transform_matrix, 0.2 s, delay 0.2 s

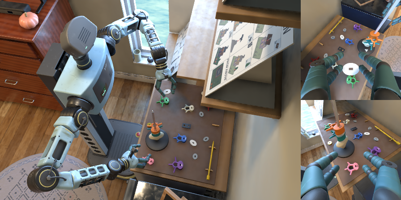R 337 -230 931, 38 66 -64, 86 -51 0, 59, tips 19 -38 131, 19 37 131, -19 37 131, -19 -37 131. L 398 104 1013, 32 -56 -77, -87 -49 -1, 33, tips 19 25 131, 19 -24 131, -19 -27 132, -19 28 132. Base. Camera 589 -631 2257, -19 47 -87, 97 24 -8
right matrix: 0.327 0.863 0.385 0.337 0.555 -0.505 0.661 -0.230 0.765 -0.003 -0.644 0.931; gripper: 0.059; thumb: 0.019 -0.038 0.131; index: 0.019 0.037 0.131; middle: -0.019 0.037 0.131; ring: -0.019 -0.037 0.131
left matrix: 0.375 -0.871 0.319 0.398 -0.670 -0.492 -0.556 0.104 0.641 -0.005 -0.768 1.013; gripper: 0.033; thumb: 0.019 0.025 0.131; index: 0.019 -0.024 0.131; middle: -0.019 -0.027 0.132; ring: -0.019 0.028 0.132
base: 0.000 0.000 0.000

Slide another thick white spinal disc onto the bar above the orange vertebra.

right matrix: 0.327 0.863 0.385 0.337 0.554 -0.505 0.662 -0.230 0.766 -0.004 -0.643 0.931; thumb: 0.019 -0.037 0.131
left matrix: 0.352 -0.885 0.306 0.383 -0.679 -0.466 -0.567 0.019 0.644 -0.008 -0.765 1.106; index: 0.019 -0.025 0.131; middle: -0.019 -0.016 0.129; ring: -0.019 0.015 0.128
